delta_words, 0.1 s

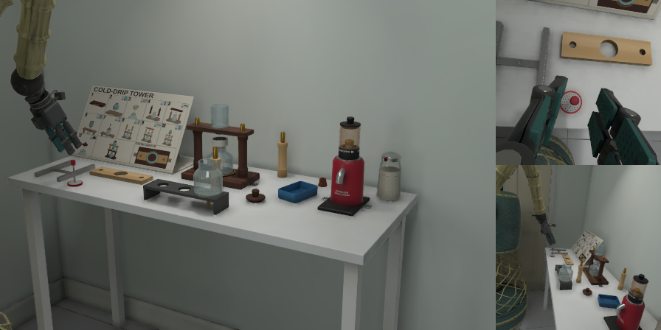R -534 500 1822, 31 88 35, 76 0 -66, 37. Camera 631, 0 30 96, 100 0 0

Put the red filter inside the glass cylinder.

R right 4 down 12 away 6
